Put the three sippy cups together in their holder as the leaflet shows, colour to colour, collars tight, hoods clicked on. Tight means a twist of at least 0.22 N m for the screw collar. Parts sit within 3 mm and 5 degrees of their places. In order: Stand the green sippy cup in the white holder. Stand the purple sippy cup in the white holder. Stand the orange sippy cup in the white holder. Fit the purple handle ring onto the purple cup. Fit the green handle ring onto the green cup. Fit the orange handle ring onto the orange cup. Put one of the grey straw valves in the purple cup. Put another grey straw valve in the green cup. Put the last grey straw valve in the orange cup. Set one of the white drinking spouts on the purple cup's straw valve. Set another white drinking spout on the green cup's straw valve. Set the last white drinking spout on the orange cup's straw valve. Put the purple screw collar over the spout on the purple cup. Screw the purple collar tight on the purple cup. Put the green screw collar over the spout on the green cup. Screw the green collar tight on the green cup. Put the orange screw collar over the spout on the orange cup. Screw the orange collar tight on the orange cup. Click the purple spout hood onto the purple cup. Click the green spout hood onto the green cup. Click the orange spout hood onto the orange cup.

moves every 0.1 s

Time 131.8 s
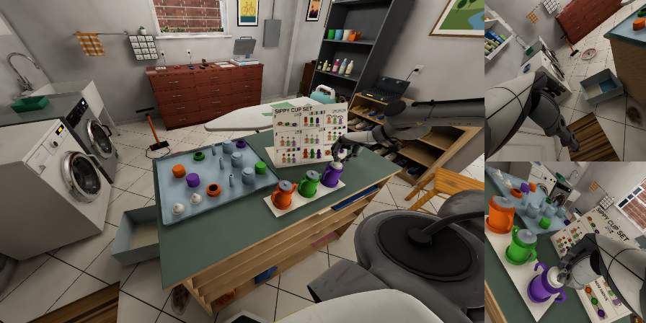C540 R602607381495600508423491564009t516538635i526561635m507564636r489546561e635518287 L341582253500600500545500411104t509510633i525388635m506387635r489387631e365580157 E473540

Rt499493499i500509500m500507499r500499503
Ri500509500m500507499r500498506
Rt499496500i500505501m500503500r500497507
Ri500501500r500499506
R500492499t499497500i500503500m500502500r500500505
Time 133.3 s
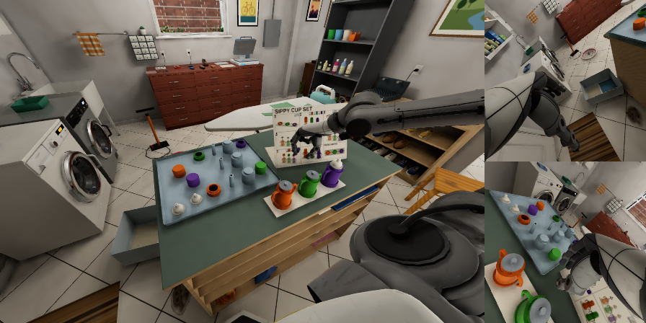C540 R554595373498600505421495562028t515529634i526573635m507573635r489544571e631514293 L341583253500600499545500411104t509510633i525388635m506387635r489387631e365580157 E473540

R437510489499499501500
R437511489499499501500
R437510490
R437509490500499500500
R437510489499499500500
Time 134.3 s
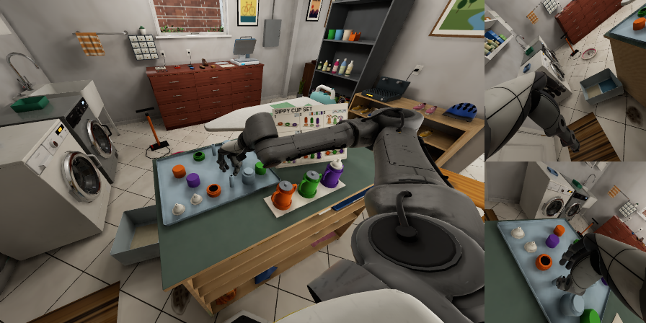C540 R488606362499600502420499560028t515529634i526573635m507573635r489544571e599554346 L341583253500600499545500411104t509510633i525388635m506387635r489387631e366580157 E473540

R438510489e435527531
R439514489500499500500
R441518489500498500500
R450526491
R464535493
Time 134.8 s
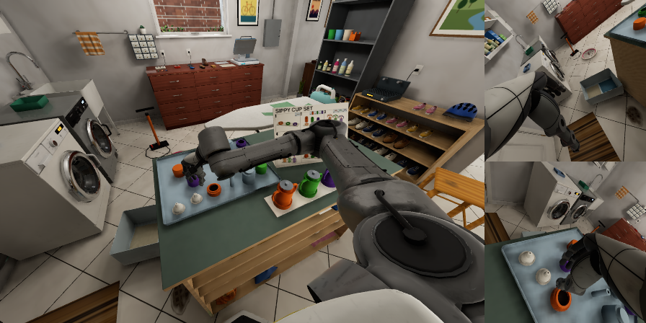C540 R454616357501600500418500558028t515529634i526573635m507573635r489544571e566568358 L341582252500600499545500411104t509510633i525388635m506387635r489387631e366579157 E473540

R481535496500500501500
R495526499
R501516500
R502509500
R502504500
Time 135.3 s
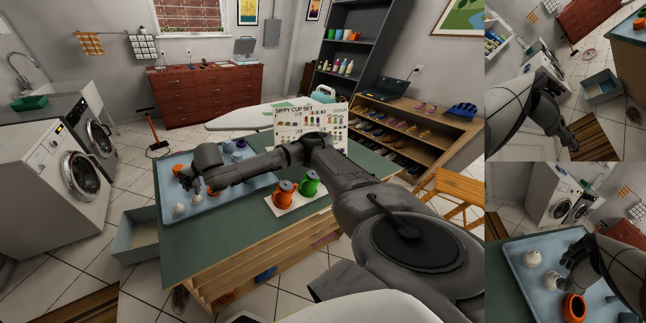C540 R450627356500600500418500558028t515529634i526573635m507573635r489544571e560578356 L341582252500600500545500411104t509510633i525388635m506387635r489387631e366579157 E473540

hold
hold
hold
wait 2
R503500500
hold
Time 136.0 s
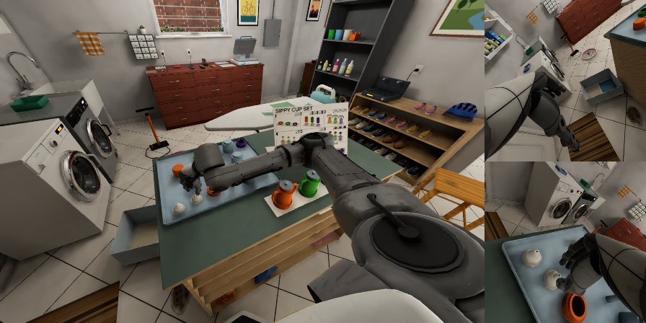C540 R451627356500600500419500558028t515529634i526573635m507573635r489544571e561578356 L341582252500600500545500411104t509510633i525388635m506387635r489387631e366579157 E473540

R502499500
hold
hold
R501506499t500502500i500498500m500499500
R501513499t501505500i500495500m500496500e498505498
R502515500
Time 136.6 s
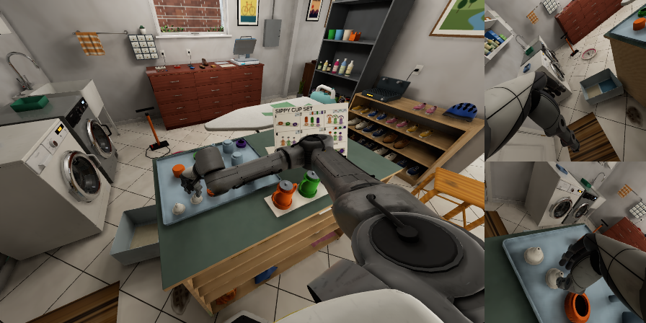C540 R451631356500600500418500558022t515532634i526570635m507571635r489544571e561580356 L341582252500600500545500411104t509510633i525388635m506387635r489387631e366580157 E473540

R502511501t501504500i500495500m500496500
R502507500t500503500i500495500m500495500
R501502499t500503500i500495500
Rt500503500i500495500m500495500
Rt500503500i500495500m500495500
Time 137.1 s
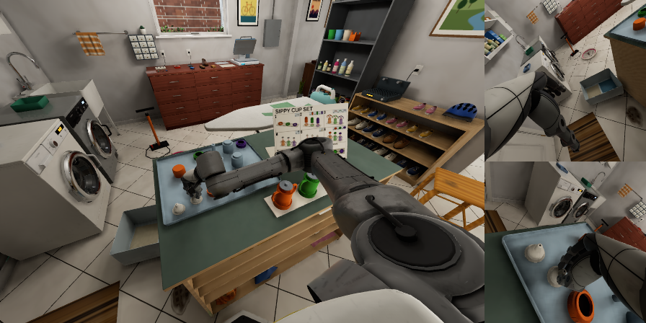C540 R451634356500600500418500558011t516536634i526562636m507564635r489544571e561582355 L341583252500600500545500411104t509510633i525388635m506387635r489387631e366580157 E473540

Rt501503500i500495500m500495500
Rt501503500i500494500m500495500
Rt500499500i499499500m500498500
Rt500505499i499497499m500498499
Rt501511496i498496497m500496497r500500497
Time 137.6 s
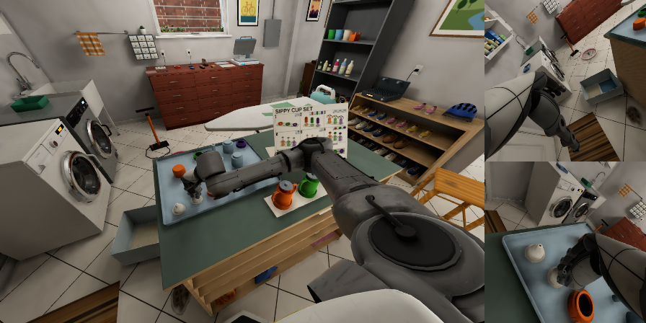C540 R451634356500600500418500558007t516537634i526559636m507560635r489544571e561582355 L341583252500600500545500411104t509510633i525388635m506387635r489387631e366580157 E473540

Rt502516495i498494497m500495497
R502498500t501514495r500500497
R504488500t501513496i499493498m499493497r500500497
R510476500t501513496r500500497
R526467502500499499500t501512496i499492497r500500497
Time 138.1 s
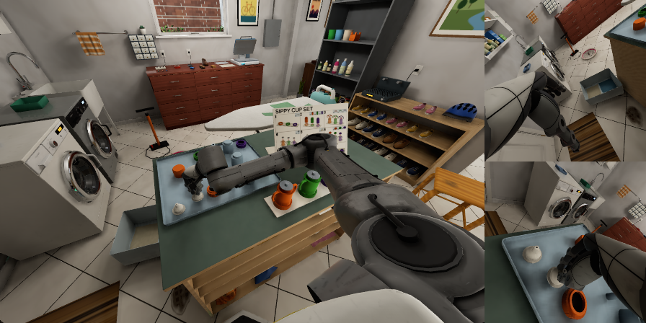C540 R454628356500600500418500558004t517539634i526559636m506560635r489544566e563579356 L341583252500600500545500411104t509510633i525388635m506387635r489387631e366580157 E473540

R542465503500498499500t501512496r500501497
R555470505500498500500t500512496r500501497
R562477505500497500500t500512496r500501497e562465485
R565482506t500512496i498494498r500501497
R566484506499497499500t500512496
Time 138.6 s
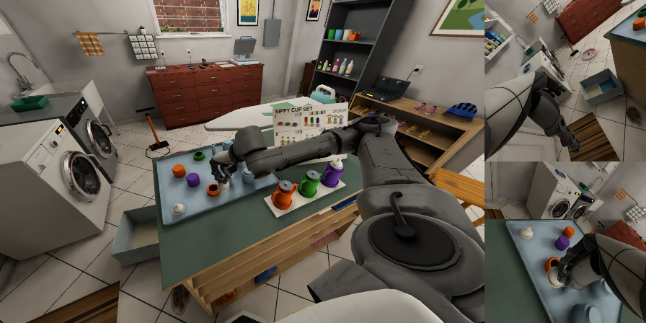C540 R484614359500600501416499554004t517540634i526558635m506560635r489545561e592561349 L341582252500600500545500411104t509510633i525388635m506387635r489387631e366580157 E473540

R566486505499497499500t500512496r500501499
R566486505499497500500t500512496
R566486506499497500500t500512496
R566485506t500512496
R566485506500498499500t500512496
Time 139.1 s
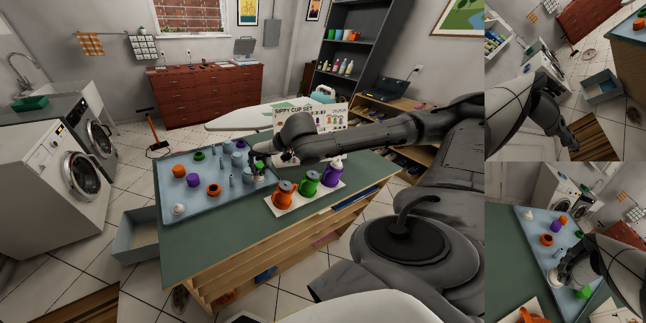C540 R519607363500600500413500550004t517540634i526558635m506560635r489546561e621538325 L341582253500600500545500411104t509510633i525388635m506387635r489387631e365580157 E473540

R566485506500497499500t500512496
R566486506499497500500t500512496
R567485506499498500500t500512496
R567485506500498499500t500512496
R565486506500497499500t499512496e508483463
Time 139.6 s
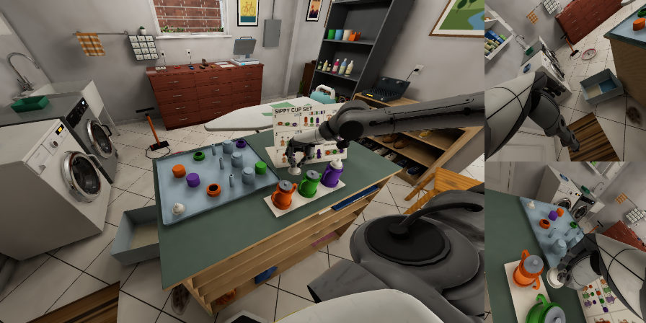C540 R550600366500600501411500546004t517540634i526558635m506560635r489546561e631516297 L341582253500600500545500411104t509510633i525388635m506387635r489387631e365580157 E473540

R559491505t499512496
R551498504499498500500t499512496
R533507503t499512496
R513513501t499512497
R503512500t499512497
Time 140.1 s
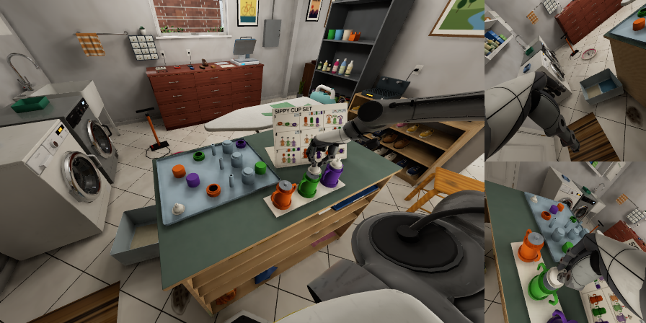C540 R571602368500600500410500543004t517540634i526558635m506560635r489546561e632515289 L341583253500600500545500411104t509510633i525388635m506387635r489387631e365580157 E473540

R501506500t499512496
Rt499512496
Rt499512496
Rt499511496
Rt499511496
Rt499511496
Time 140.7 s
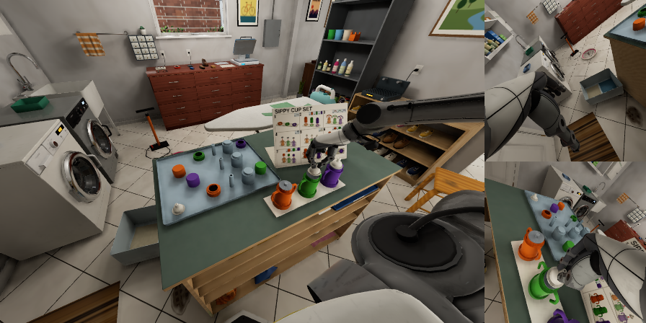C540 R571603368500600500410500543004t517540634i526558635m506560635r489546561e632515290 L341583253500600500545500411104t509510633i525388635m506387635r489387631e365580157 E473540

Rt498512496
R500500499t498511496
R499500499t498511496
Rt498511496
Rt498512496
Rt498512496
Rt498511496
R502499498502500502500t498511496
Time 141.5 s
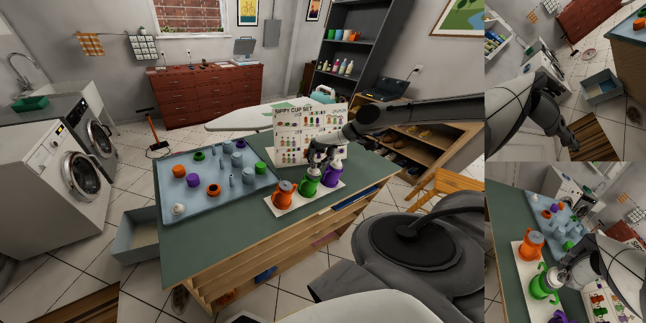C540 R571603368500600500410500543004t517540634i526558635m506560635r489546561e632515290 L341583253500600500545500411104t509510633i525388635m506387635r489387631e365580157 E473540

R504499497505500506500t498511496
R505500496506500507500t498511496
Rt498512496
R501502499t498512496
R500504500t498511496
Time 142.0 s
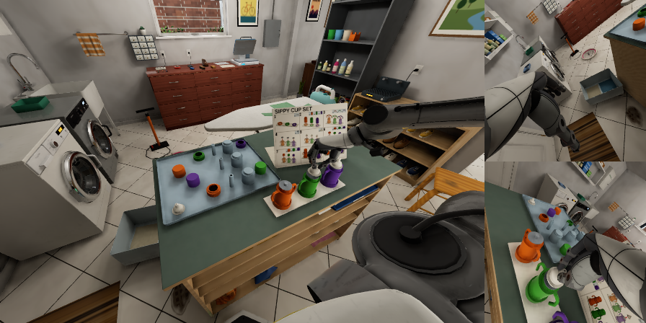C540 R572604367493600506410491543004t517540634i526558635m506560635r489546561e633515287 L341583253500600500545500411104t509510633i525388635m506387635r489387631e365580158 E473540

R500505500t497511496
R500505499t497511496
R501505498t497511496
R501505498t497512496
R500504499t497512496
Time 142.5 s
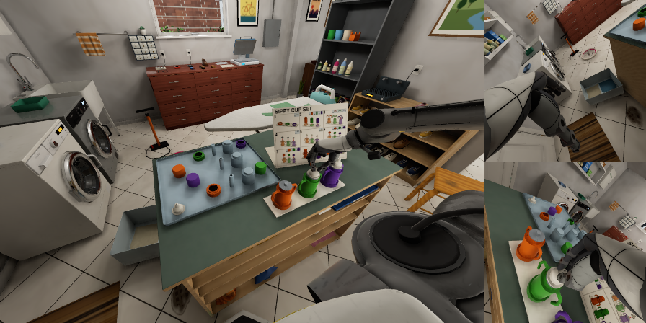C540 R572607367493600506410491543004t517539634i526558635m506560635r489546561e633515288 L341583253500600500545500411104t509510633i525388635m506387635r489387631e365580157 E473540

R500503500t497511496
Rt497511496
Rt497511497
Rt497512497
Rt497509497i498495498m500495497
R501501499500499500500t499504499i499498499m500498499
R501500499t500500499i500501500m500501500
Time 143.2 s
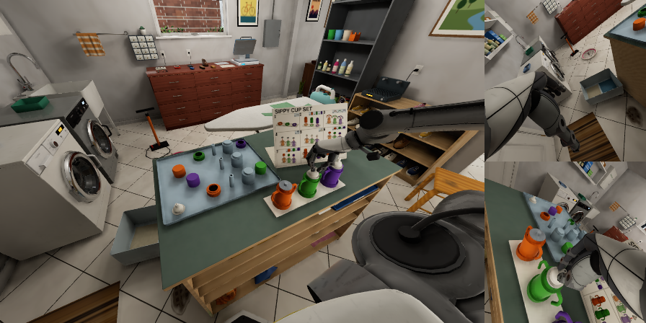C540 R572607367493600506410491542005t517539634i526559635m506561635r489546561e633516289 L341583253500600500545500411104t509510633i525388635m506387635r489387631e365580158 E473540

R501500499500499500500t500499500
Ri500501500m500501500
Rt500499500m500501500
Rt500497500i500503500m500503500
Rt499493500i500508500m500508500r500499503
Rt499493500i500510499m500508500r500499506
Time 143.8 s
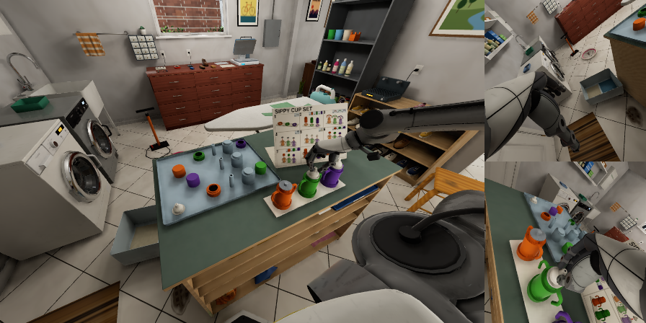C540 R572607367493600506410491542016t516533634i526565635m506567635r489545562e633516289 L341583253500600500545500411104t509510633i525388635m506387635r489387631e365580157 E473540

Rt499496500i500507500m500505500r500497507
R500498499i500502500m501501500r500499506
R500489499t499497500i500503500m501503500r500499505
R499478499t500498500
R485473496500499500500
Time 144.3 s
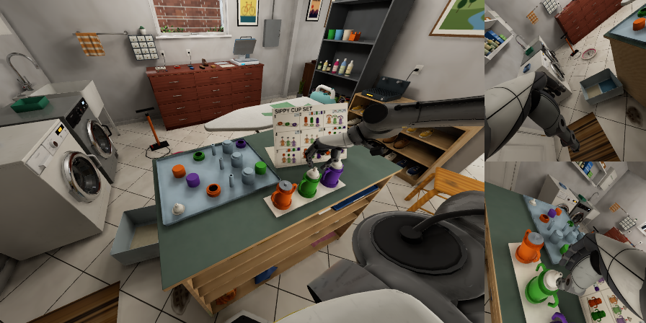C540 R571601367493600506410491542027t515529634i526572635m507572635r489543571e633515287 L341583253500600499545500411104t509510633i525388635m506387635r489387631e365580157 E473540

R467475493500497499500
R451488491500496499500
R442501490500496499500
R438507489499496499500
R436508488499495500500
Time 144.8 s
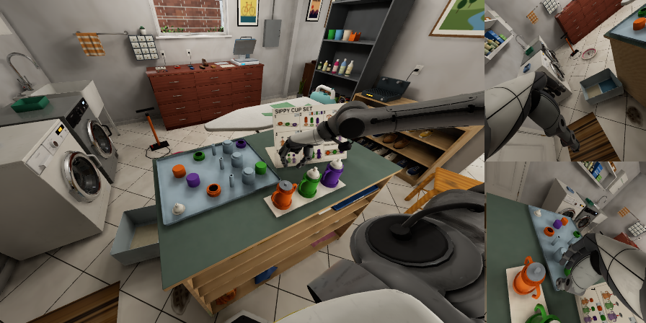C540 R543599362496600504407495535028t515529634i526572635m507573635r489543571e631516297 L341583253500600499545500411104t509510633i525388635m506387635r489387631e365579157 E473540

R437508488500495500500
R437507488500496500500
R437507489500496501500
R437508489500495500500e470541556
R437508489500495500500e463542555
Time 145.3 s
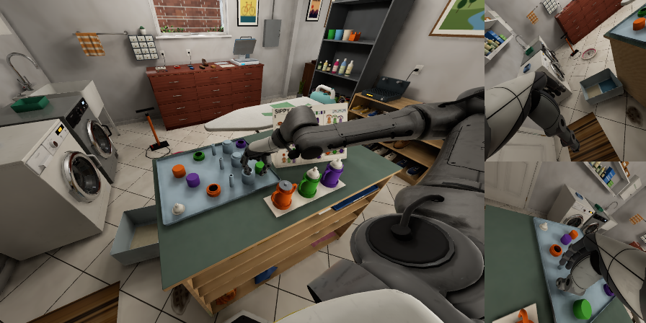C540 R508603356497600503404497527028t515529634i526572635m507573635r489543571e621536325 L341582253500600499545500411104t509510633i525388635m506387635r489387631e365580157 E473540

R436507488500495500500e455542553
R437507488500496500500e448540549
R437508488500496500500e441535545
R437508489500495500500
R437508488500495499500
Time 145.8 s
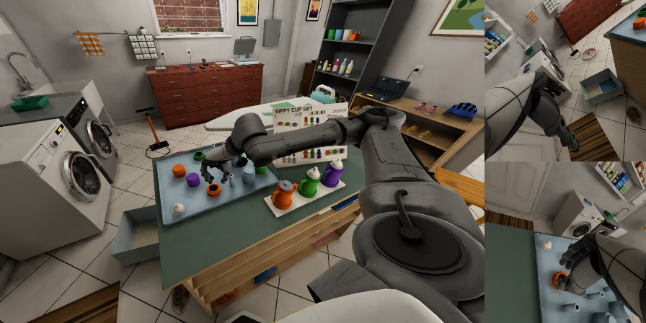C540 R474607350498600501402498519028t515529634i526572635m507573635r489543571e592555350 L341582252500600499545500411104t509510633i525388635m506387635r489387631e366580157 E473540

R438507489500495499500
R438509489500495500500
R440514488500496500500
R443520489500496500500
R455529492500496500500
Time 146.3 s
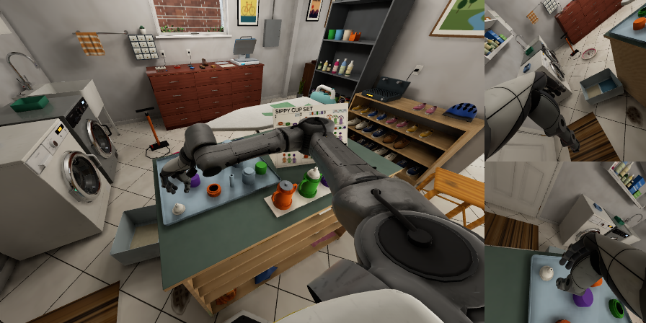C540 R441615345501600500401501511028t515529634i526572635m507573635r489543571e557567359 L341583252500600499545500411104t509510633i525388635m506387635r489387631e366580157 E473540

R470536495
R486532497e485521496
R498522499
R502513500
R502507500
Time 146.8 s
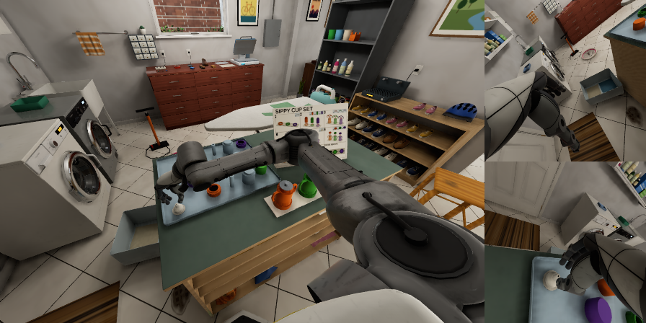C540 R435627344500600500400500510028t515529634i526572635m507573635r489543571e548576358 L341583252500600500545500411104t509510633i525388635m506387635r489387631e366580157 E473540

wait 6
R502499499
hold
R502499500
hold
hold
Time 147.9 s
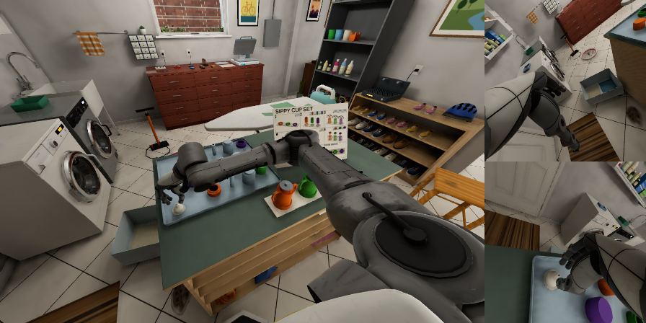C540 R436628344500600500400500510028t515529634i526572635m507573635r489543571e549576357 L341583252500600500545500411104t509510633i525388635m506387635r489387631e366580157 E473540

R502507500m500499500
R502513500t501504500i500497500m500495500
R502514500
R502511500500499500500i500496500m500495500
R502507499t500503500i500496500m500495500
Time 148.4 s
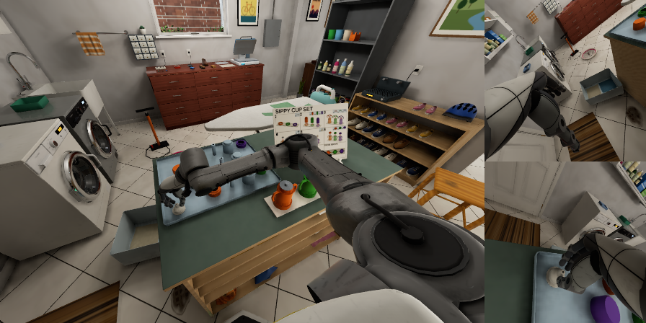C540 R436634344500600500400500509020t516533634i526569635m507568635r489543571e549580356 L341583252500600500545500411104t509510633i525388635m506387635r489387631e366580157 E473540

Rt500502501m500495500
R501500499t500502501i500496501m500495500
Rt500503500i500496500m500495500
Rt501505500i499495500m500495500
Rt501505500i499494500m500495500
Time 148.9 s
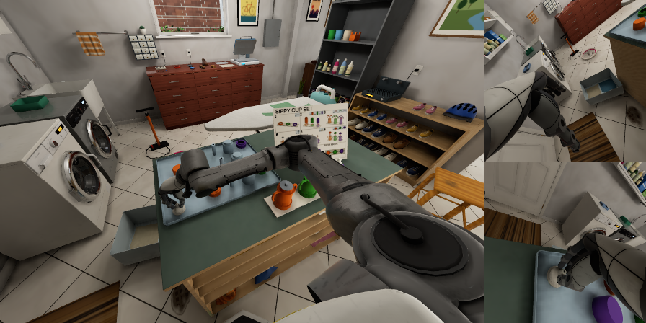C540 R436635344500600500400500509010t516536634i526563635m507561636r489543571e549580356 L341583252500600500545500411104t509510633i525388635m506387635r489387631e366580157 E473540

Rt500499500m500499500
Rt500499500i500495500
Rt501507498i500498499m499496498
Rt502514496i499497498m499494497r500500497
R502497500t501511498i499500499m500496499
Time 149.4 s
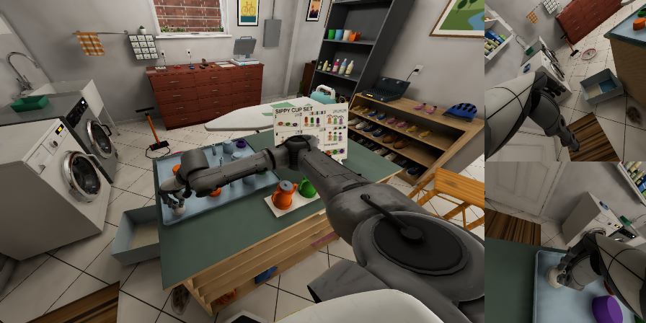C540 R436634344500600500400500509006t516537634i526560636m507559635r489543570e549580356 L341583252500600500545500411104t509510633i525388635m506387635r489387631e366580157 E473540

R504487500t501510497i499497498m500496498r500500497
R510476500500499500500t501510497i499494498m500495498r500500497
R525468502500497500500t501510497m499494497r500500497
R541464503500495500500t501511497i499493498r500500497
R554468504499492500500t501512496m499493496r500501497
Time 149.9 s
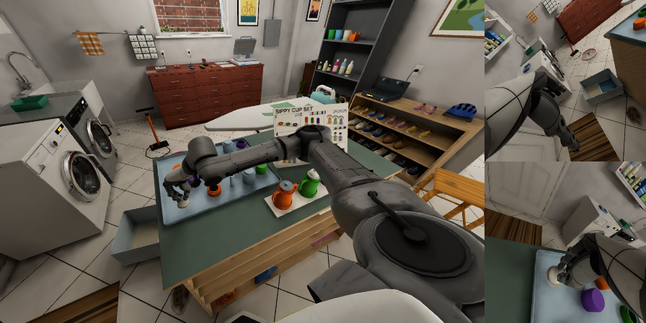C540 R446622345500600501400500505004t517539634i526561636m506558635r489543565e559571358 L342583252500600500545500411104t509510633i525388635m506387635r489387631e366580157 E473540

R562475505499491500500t501513496i498492497r500501497
R564480505499491500500t501513495m500494497r500501497
R565483505499491499500t501513495i498491496m500495498e559463482 Le499499501
R565483505499491499500t501513496r500501498e557461477 Le499499501
R565483505499491499500t501513496i498490497e555462471
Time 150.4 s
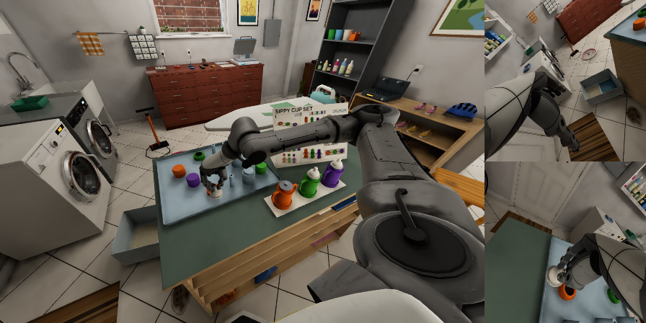C540 R479611348499600501401499488003t517540634i526561635m506556634r489545561e592552350 L341583252500600500545500411104t509510633i525388635m506387635r489387631e366580157 E473540

R565483505499491499500t500513496r500502499
R565483505499491499500t500513496i497490497m500497499
R565483505499490499500t500513496i497490496
R566483505499490499500t500513496
R565484505499491499500t500513496i497489496
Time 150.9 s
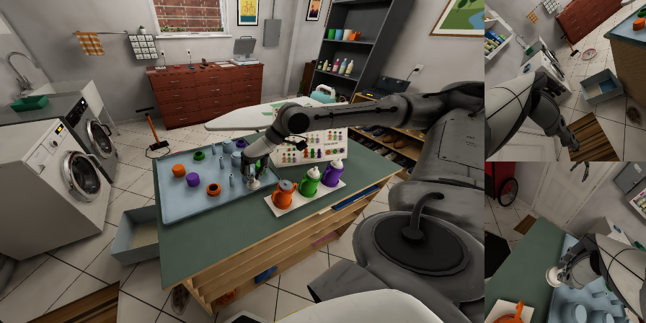C540 R514602350499600501404499471002t517540634i526562636m506555634r489547560e617534329 L341582253500600500545500411104t509510633i525388635m506387635r489387631e365579157 E473540

R564485505499491499500t500513496
R559490505499491499500t500513496
R551497504499493499500t500513496
R532506503499496499500t500513495
R513513501499498499500t500512495
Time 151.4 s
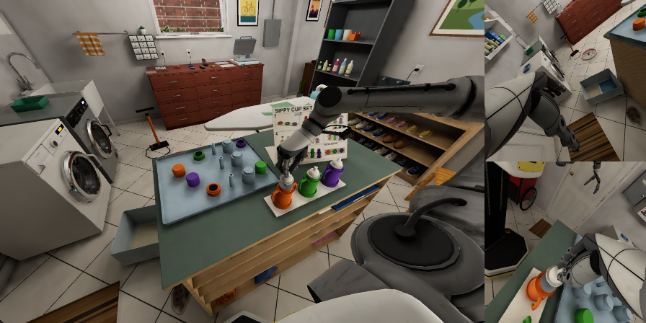C540 R541599353499600500409499459002t517540634i526562636m506556634r489547560e626525313 L341582253500600500545500411104t509510633i525388635m506387635r489387631e365579158 E473540

R503511501t499510497i498489496m501499500
R501506500t499508497i498490496m501500500
R501502499t499508497
Rt499509497
Rt499509497
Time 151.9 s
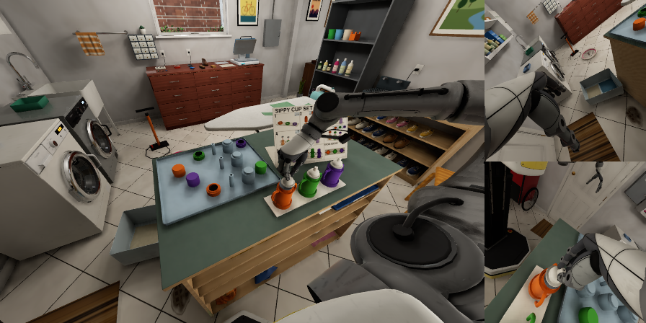C540 R541602353500600500409499459003t517539634i526561636m507556634r489547560e626526313 L341582253500600500545500411104t509510633i525388635m506387635r489387631e365579157 E473540

Rt499509498
Rt499509498
Rt499509497
R500500499t499509497
Rt499509497
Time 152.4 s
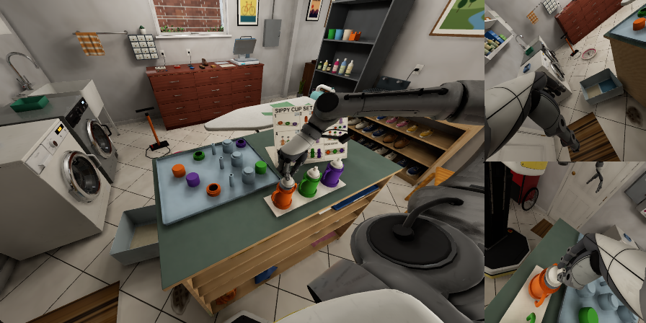C540 R541602353500600500409500459003t517539634i526561636m507556635r489547560e626526314 L341582253500600500545500411104t509510633i525388635m506387635r489387631e365579157 E473540

Rt499509497
R500499499t499509497
Rt499509497
Rt499509497
R501500499502500503500t499509497
R503500500504500508500t499509497
R503500501504500509500t498509497
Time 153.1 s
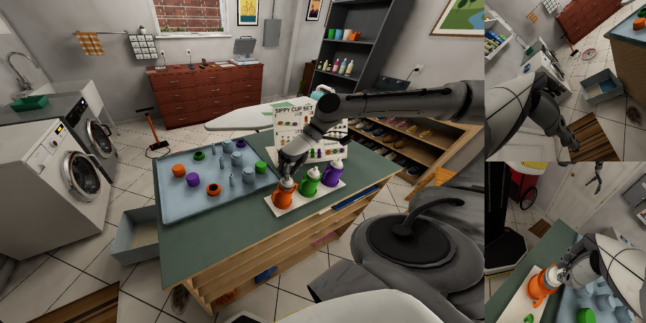C540 R541602353494600502409496459003t517539634i526561636m507556634r489547560e627525311 L341582253500600499545500411104t509510633i525388635m506387635r489387631e365579157 E473540

R502500500t498509497
R501501500t498509497
R500503500t498509497
R500505499t498509497
R501505498t498509497
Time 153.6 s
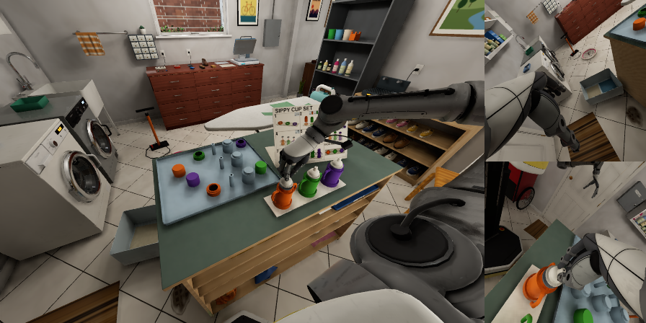C540 R541604354490599504409493458003t517539634i526561636m507556634r489547560e627525311 L341582253500600499545500411104t509510633i525388635m506387635r489387631e365579157 E473540

R501505498t498509497
R501505499t498509497
R501505500t498509497
R501504500t498509497
Rt498509497
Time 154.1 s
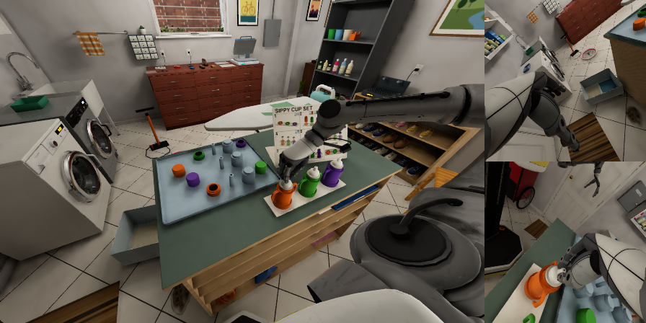C540 R541606354490599504409493458003t517539634i526561636m507556634r489547560e627526312 L341582253500600500545500411104t509510633i525388635m506387635r489387631e365579157 E473540

Rt498511497
Rt499512496i497489496
Rt499514496m500499500
Rt499507498i498494498
R500501499500499500500t500499500i500499500m500499500
R500500499i500501500m500501500
Rt500499500
Ri500501500m500503500
R501500499t500499499
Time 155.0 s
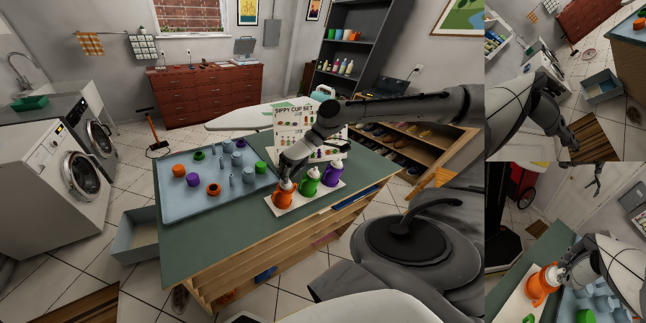C540 R541606354490599504410493458006t516538634i526563636m506556634r489547560e627526312 L341582253500600500545500411104t509510633i525388635m506387635r489387631e365579157 E473540

Rt499495499i500505499m500507500
Rt499492500i499507499m500514501r500498505
Rr500497507
Rt500498501i499502500m500507501r500498508
R499496503500502500500t500498500i500502500m500503500r500499506
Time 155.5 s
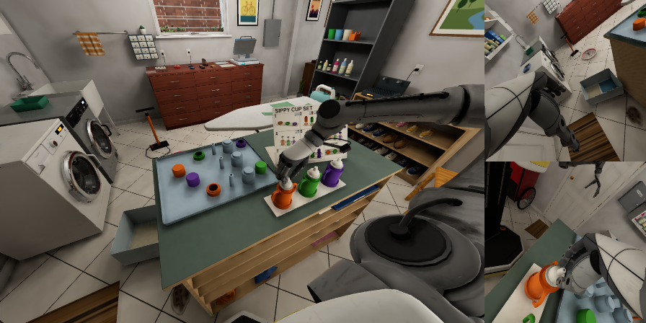C540 R541607354490599504410493458024t515530634i526570635m507570635r489544567e627526312 L341582253500600500545500411104t509510633i525388635m506387635r489387631e365579157 E473540

R496491511500505500500t499496500i500505500m500504500
R490491524499511500500t499492500i500508500m500508500r500499502
R484496539498519500500t498490500i500510500m500510500r500500501e491509520
R480502550498524499500t498489500i500511500m500511500r500500501
R477505555498526499500t498489500i500511500m500511500
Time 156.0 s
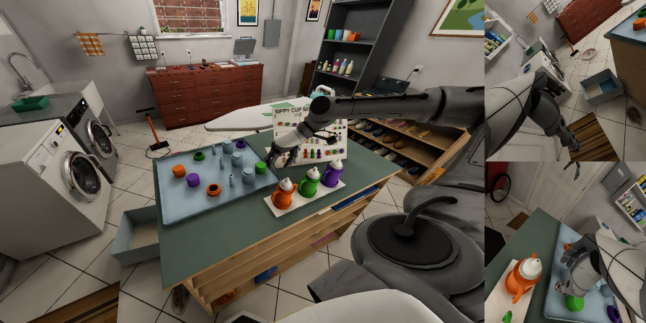C540 R535605370492600503402493483045t514520634i526581635m507581635r489544571e623531320 L341583253500600500545500411104t509510633i525388635m506387635r489387631e365580157 E473540

R476506556498528500500t498489499i500511500m500511500
R477505557499528500500t498489499i500511500m500511500
R477505556500528499500t498489500i500511500m500511500
R476505556500528499500t499493500i500507500e473515529
R476505557500528499500e469513529
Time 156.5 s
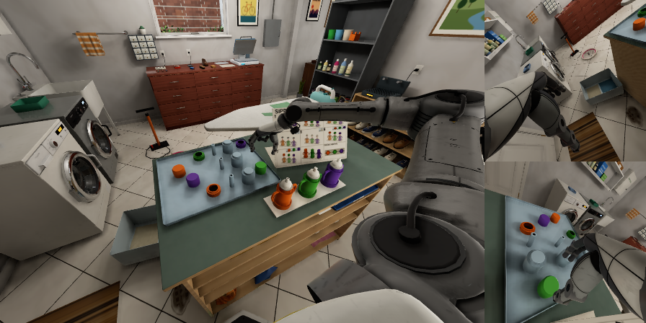C540 R522609400495600500406495533078t511504634i526598635m507598635r489544571e611541336 L341583253500600500545500411104t509510633i525388635m506387635r489387631e365580157 E473540

R476505557501528499500e466516529
R476506557501528499500e461516529
R477505557501528499500
R477505557501528498500
R477506557501528498500
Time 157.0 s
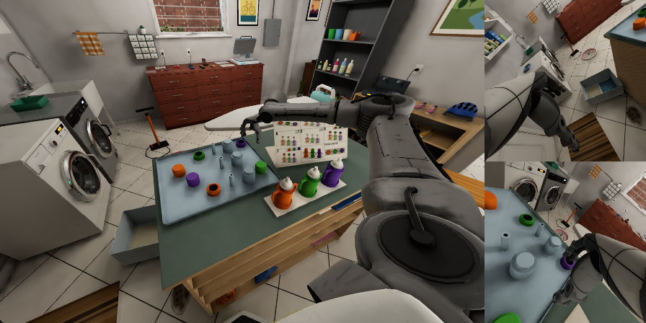C540 R509611431498600499434499575079t511503634i526598635m507599635r489544571e589548351 L341582252500600499545500411104t509510633i525388635m506387635r489387631e365579157 E473540

R477511556501528498500
R477516555502527498500
R481524545502522498500
R487532531502516498500
R494531517503509498500e459522501
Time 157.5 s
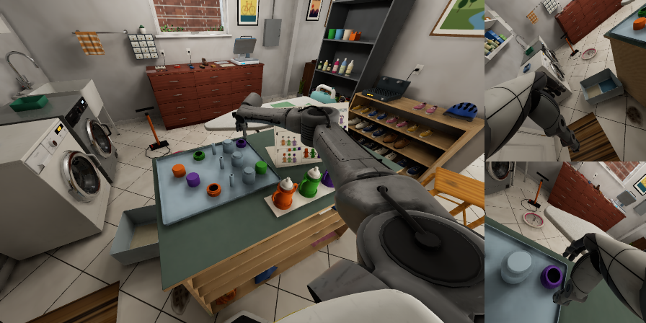C540 R498623457500600498471502596079t511503634i526598635m507599635r489544571e556561359 L341582252500600499545500411104t509510633i525388635m506387635r489387631e366579157 E473540

R499523506503504499500e479515499
R502513501502501500500e491508498
R503509499
R502504499
hold
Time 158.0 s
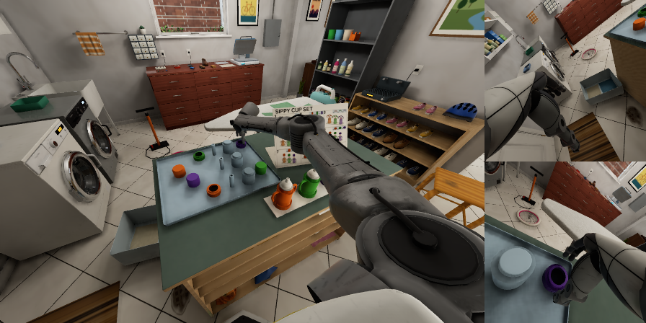C540 R498631459500600500475500597079t511503634i526598635m507599635r489544571e551565359 L341583252500600500545500411104t509510633i525388635m506387635r489387631e366580157 E473540

hold
hold
hold
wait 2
R502499498
hold
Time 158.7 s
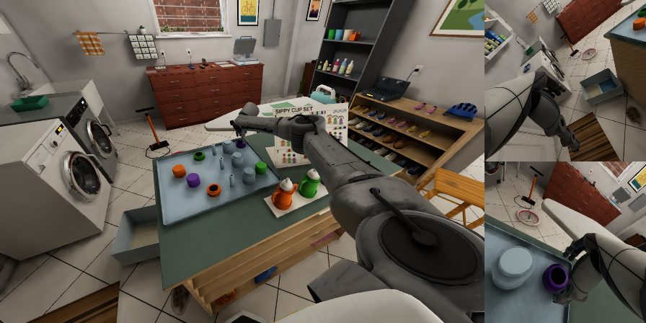C540 R498631459500600500475500597079t511503634i526598635m507599635r489544571e551565359 L341583252500600500545500411104t509510633i525388635m506387635r489387631e366580156 E473540

hold
hold
R501508498t501505500i500496500m500496500
R502516498500501500500t501506500i500494500m500495500
R502517498m500495500
